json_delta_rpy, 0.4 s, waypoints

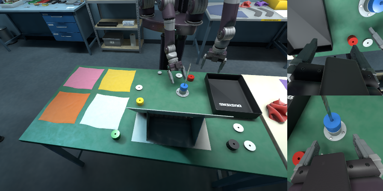R 424 235 870, 46 54 -70, 76 -65 0, 94. L 347 403 969, 0 0 -100, 0 -100 0, 94. Base. Camera 1135 346 1503, -57 -32 -76, -46 89 -4

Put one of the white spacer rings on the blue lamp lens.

{"right": {"position": {"x": -125.4, "y": -37.7, "z": -16.7}, "rotation": {"roll": -0.3, "pitch": -0.1, "yaw": 8.7}}, "left": {"position": {"x": 0.1, "y": 0.4, "z": -0.2}, "rotation": {"roll": 0.1, "pitch": -0.1, "yaw": 0.0}}}
